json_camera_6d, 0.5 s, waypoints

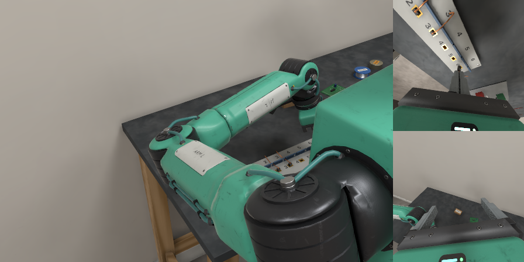R 434 -392 928, -61 5 79, 57 -66 48, 110. L 327 18 1090, 41 74 54, 19 -65 74, 1. Camera 1601, -6 -80 -59
{"right": {"position": [0.434, -0.392, 0.928], "rotation": [-0.549, -0.748, -0.373, 0.572, -0.662, 0.485], "gripper": 0.110}, "left": {"position": [0.327, 0.018, 1.090], "rotation": [-0.893, 0.199, 0.404, 0.191, -0.645, 0.740], "gripper": 0.001}}

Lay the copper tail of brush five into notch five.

{"right": {"position": [0.434, -0.392, 0.928], "rotation": [-0.549, -0.748, -0.373, 0.572, -0.662, 0.484], "gripper": 0.110}, "left": {"position": [0.312, 0.035, 1.085], "rotation": [-0.817, 0.209, 0.538, 0.339, -0.581, 0.740], "gripper": 0.005}}
